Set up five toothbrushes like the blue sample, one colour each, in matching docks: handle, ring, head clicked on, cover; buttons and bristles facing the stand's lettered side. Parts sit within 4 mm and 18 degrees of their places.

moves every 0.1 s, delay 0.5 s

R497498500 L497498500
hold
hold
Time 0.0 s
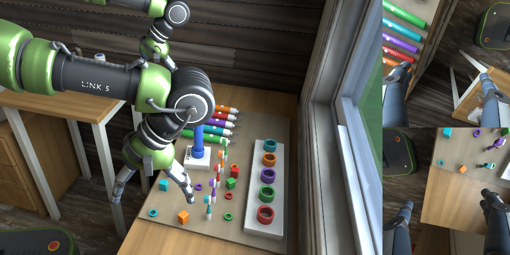C537 R477613344500600500600500508126t500425646i512574647m488574647e412527342 L468613464500600500400500492126t500575645i512426647m488426647e406523457

hold
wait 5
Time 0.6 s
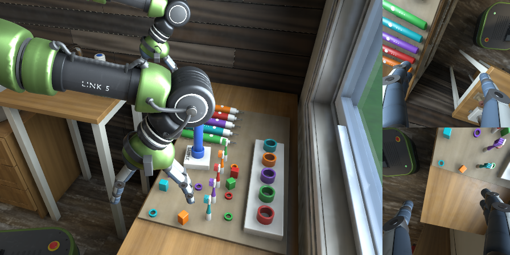C537 R477613344500600500600500508126t500425646i512574647m488574647e412527342 L468613464500600500400500492126t500575645i512426647m488426647e406522457

R498499500t500501500i500499500m500499500 Lt500499500i500501500m500501500
R500500499500500497500t500509500i500491500m500491500 L498497501500500498500t500491500i500509500m500509500
R504502499500501494500t500512500i500488500m500488500 L501497503501499496500t500488500i500512500m500512500
R509506499500501489500t500511500i500489500m500489500 L506498508503497490500t500489500i500511500m500511500
R514509500500502484500t500510499i500490499m500490499 L512499512504496485500t500489500i500511500m500511500
R513507499499502480500t500511500i500489500m500489500 L513497517505495480500t500489500i500511500m500511500
R510501499499502477500t500511500i500489500m500489500 L512494520506494478500t500489500i500511500m500511500
R504492498499502475500t500512500i500488500m500488500 L506489523507494477500t500489500i500511500m500511500
R497484497499502475500t500511498i500489497m500489497 L500483525507494476500t500489500i500511500m500511500
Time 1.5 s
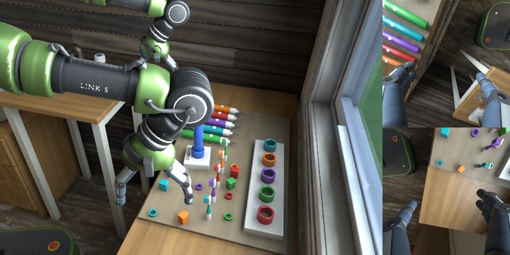C537 R478614344505600500600495508109t500436646i512562647m488562647e411529342 L470613465504600501400504491110t500564646i512437647m488437647e403526457

R490475496500503475500t500511493i500489492m500489492 L492476528507494476500t500489500i500511500m500511500
R484468495500503475500t500512487i500488486m500488486 L484469531506494476500t500489500i500511500m500511500
R477459493500503475500t500512486i500488487m500488487 L476461533506494477500t500489500i500512500m500512500
R471452491499502475500t500511490i500489491m500489491 L469455534506494477500t500488500i500512500m500512500
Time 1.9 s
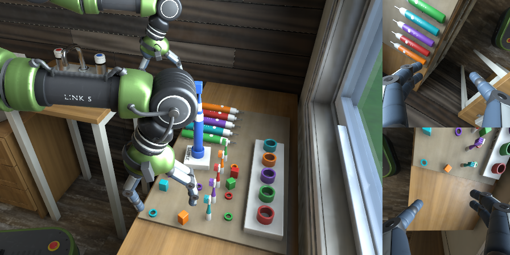C537 R483615344528596499596473506084t500449646i512550647m488550647e399541342 L475612471525596508405526486085t500552646i512450647m488450647e392539458

R465446490499502475500t500511495i500489496m500489496 L464451533506494479500t500488500i500512500m500512500
R461442488499502476500t500502499i500500499m500500499 L461448531506495481500t500497500i500501500m500501500
R458440487499503477500t500514493i500490496m500490496 L459447528505495483500t500487497i500510498m500510498
R457440485499503479500t500504498i500497499m500497499 L458446525505496484500t500496500i500504500m500504500
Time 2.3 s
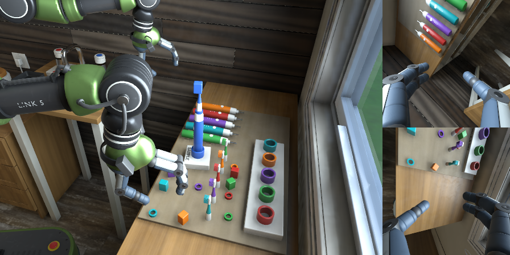C537 R480606342553585497585447503053t500464635i512534635m488534635e379554341 L472603481549586517416551482059t500539646i512462647m488462647e374552458

R456441485499502481500t500514493i500489496m500489496 L458446522505496484500t500495500i500505500m500505500
R456442484500502482500t500498503i500500502m500500502 L459445520505495484500t500492498i500507499m500507499
R456445482500502484500t500497503 L462445516505495483500t500476490i500518494m500518494
R457448481500502486500 L466446512505495482500t500501500i500501500m500501500
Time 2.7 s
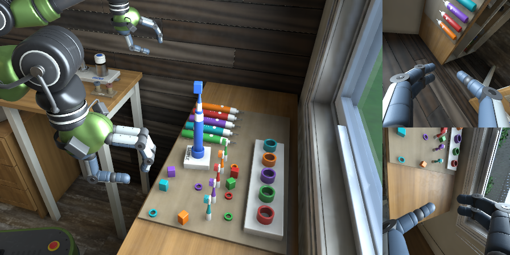C537 R469588339573568495568427502036t500473629i512527631m488527631e357562340 L460587492565572525430569482041t500529646i512471647m488471647e357559458

R463456482499501489500 L475456509505496484500
R471466485i500501500m500501500 L483468507504496487500
R482479490499500496500 L492481505502497491500
R492489495500500498500
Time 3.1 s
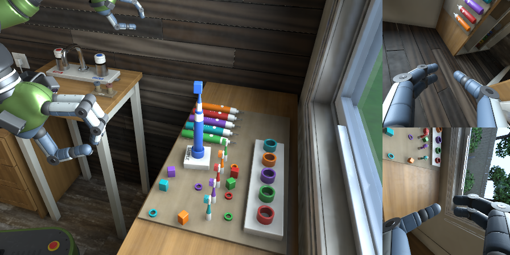C537 R455569334585552493552414500025t500479628i512521630m488521630e340564339 L447569498575558532445582482018t500516643i512481645m488481645e344562456

L499497501
R499499500
hold
hold
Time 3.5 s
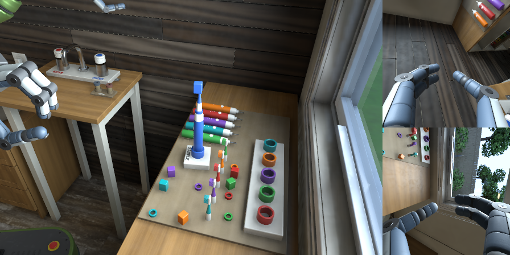C537 R445557329590543492543410501029t500476629i512523631m488523631e331564340 L441556501582544537459590484028t500523645i512478646m488478646e337563453

hold
R498499499
R498499499 L498499499
R498499499
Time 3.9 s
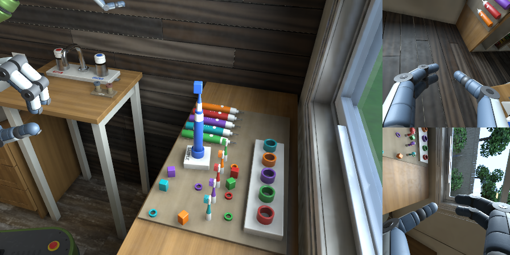C537 R445556329590543492543410500029t500476629i512523631m488523631e330564340 L441556502582542538461591484029t500524645i512478646m488478646e337564453

hold
hold
hold
B505500499
B513499497
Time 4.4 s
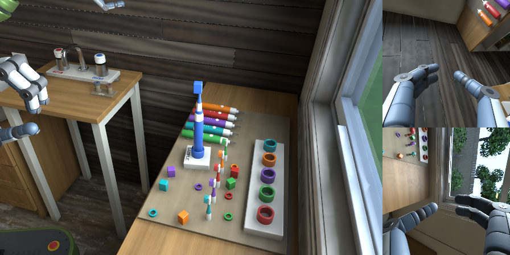C537 R444556329590542492543410500029t500476629i512523631m488523631e330564340 L441556501582542538461591484029t500524645i512478646m488478646e336564453

B523499494
B532499491
B541498489
B548497487
B553497486
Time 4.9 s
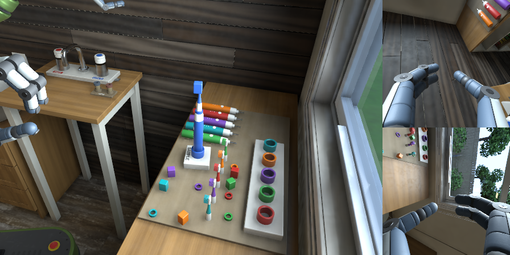C537 R445555328590542492542409500029t500476629i512523631m488523631e332564340 L442555501583542538461591484029t500524645i512478646m488478646e339564453

B557497485
B559497484
B560497484
B560497484
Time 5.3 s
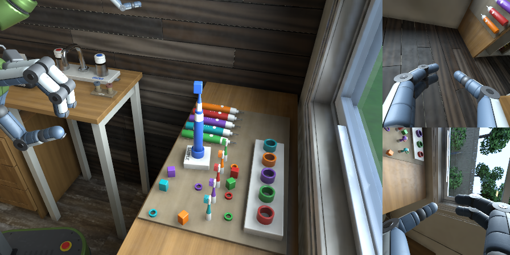C537 R460556325590542489542409499029t500476629i512523631m488523631e346564340 L462555498584542535460591485029t500524645i512478646m488478646e356564453

B558497485
B555497485
B549498487
B543498488
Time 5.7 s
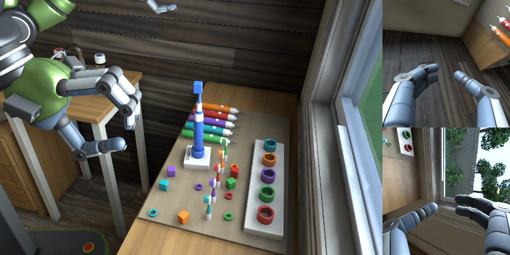C537 R481556319589543485543410497029t500476629i512523631m488523631e368564339 L491556491585542531460591487029t500524645i512478646m488478646e383564451

L496498500 B535498491
B527499493
B517500495
B507500497
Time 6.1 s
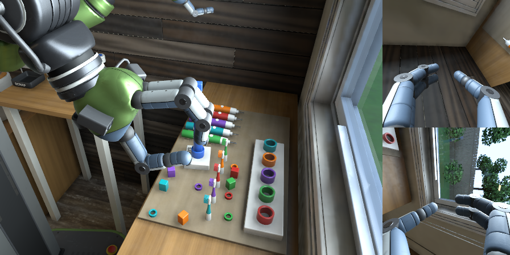C537 R502556312588543481543410495029t500476629i512523631m488523631e388564337 L519556484586543528459590489029t500524645i512478646m488478646e409564448

hold
hold
hold
hold
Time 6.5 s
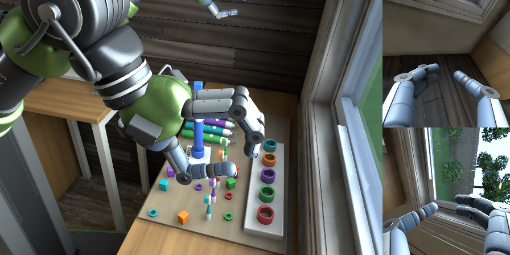C537 R512556308588543479542410494029t500476629i512523631m488523631e399564336 L533556480587543526459591490029t500524645i512478646m488478646e422564447

hold
hold
hold
hold
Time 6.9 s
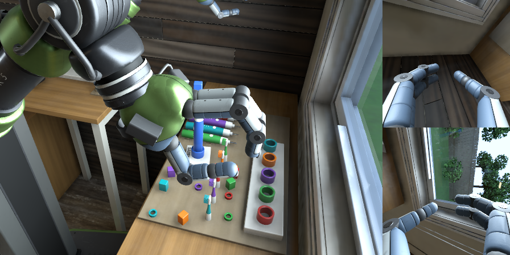C537 R510555308588542479542409494029t500476629i512523631m488523631e399564336 L531555480587542526459591490029t500524645i512478646m488478646e422564447

hold
hold
hold
hold
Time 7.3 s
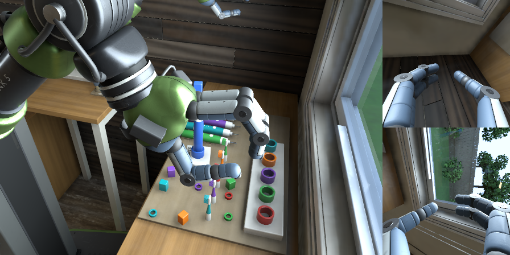C537 R512556308588543479542410494029t500476629i512523631m488523631e400564336 L533556480587542526459591490029t500524645i512478646m488478646e422564447

hold
R499504500e500504500 L499504500e500504500
R498512500e500512500 L498511500e500512500
R498521500e499521500 L498521500e499521500
